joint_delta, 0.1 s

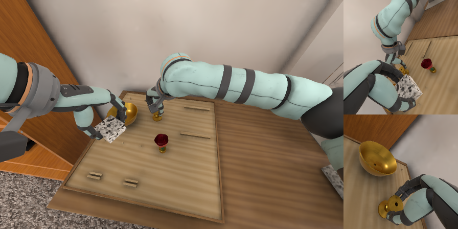R joints 113 41 -71 92 89 -74 62, 634 56 52, 2 1 -100, 77 64 2, 31, tips 13 16 104, 20 59 105, 5 60 105. L joints 114 84 -53 135 118 -89 76, 478 129 160, 0 0 -100, -83 56 0, 39, tips 13 -13 104, 20 -65 105, 5 -65 105. Torso joints 45. Base. Head 0 21. Camera 318 1 371, 68 0 -74, 0 -100 0

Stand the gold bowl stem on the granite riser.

R512505505499518490498483t501514498i500496499m500496499 L501500500500501500500486t501480496i499509498m500510497 B500500500
